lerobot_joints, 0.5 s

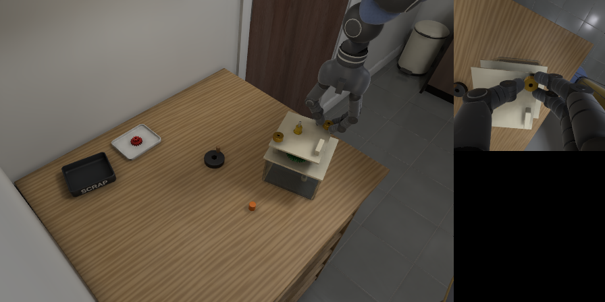R joints 141 43 -127 131 -68 26 -24, 574 -234 175, 0 0 -100, -97 -26 0, 14, tips 0 -19 176, 15 17 178, -15 16 177. Torso joints 591. Base. Camera 386 428 754, 41 -53 -74, -77 -63 3
{"j1.pos": 140.5, "j2.pos": 43.1, "j3.pos": -127.1, "j4.pos": 131.0, "j5.pos": -67.5, "j6.pos": 26.3, "j7.pos": -23.6, "grip.pos": 9, "thumb_x.pos": 0.0, "thumb_y.pos": -19.3, "thumb_z.pos": 176.2, "index_x.pos": 15.2, "index_y.pos": 17.2, "index_z.pos": 177.9, "middle_x.pos": -15.2, "middle_y.pos": 16.1, "middle_z.pos": 177.5, "t1.pos": 591.3, "forward.pos": 0.0, "left.pos": 0.0, "turn_left.pos": 0.0}

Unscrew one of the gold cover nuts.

{"j1.pos": 141.9, "j2.pos": 42.4, "j3.pos": -128.8, "j4.pos": 131.4, "j5.pos": -65.8, "j6.pos": 26.3, "j7.pos": -78.7, "grip.pos": 0, "thumb_x.pos": 0.0, "thumb_y.pos": -5.1, "thumb_z.pos": 170.6, "index_x.pos": 15.2, "index_y.pos": 7.7, "index_z.pos": 174.7, "middle_x.pos": -15.2, "middle_y.pos": 8.4, "middle_z.pos": 174.5, "t1.pos": 591.0, "forward.pos": 0.0, "left.pos": 0.0, "turn_left.pos": 0.0}
